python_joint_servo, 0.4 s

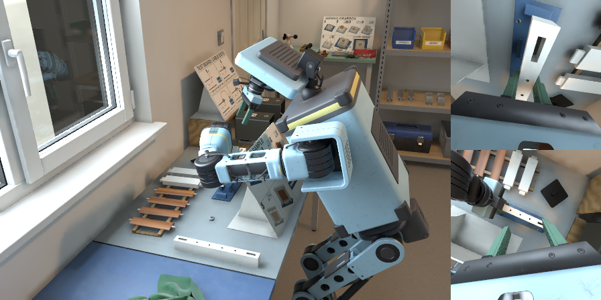R joints 113 52 -56 132 85 -102 39, 441 -200 281, 38 13 -91, 57 -81 12, 66. L joints 106 7 -85 89 79 -78 -10, 472 -90 83, -1 -27 -96, 100 -1 0, 28. Torso joints 360. Base. Camera -80 1416 914, 32 -85 -42, -94 -34 -3
right.servo_j([1.971, 0.907, -0.970, 2.311, 1.483, -1.777, 0.684])
right.gripper.move(0.066)
left.servo_j([1.859, 0.129, -1.480, 1.562, 1.379, -1.358, -0.174])
left.gripper.move(0.028)
torso.move(0.360)
base.move(0.000, 0.000, 0.000)

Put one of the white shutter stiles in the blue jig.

left.servo_j([1.855, 0.124, -1.482, 1.564, 1.369, -1.354, -0.155])
left.gripper.move(0.016)
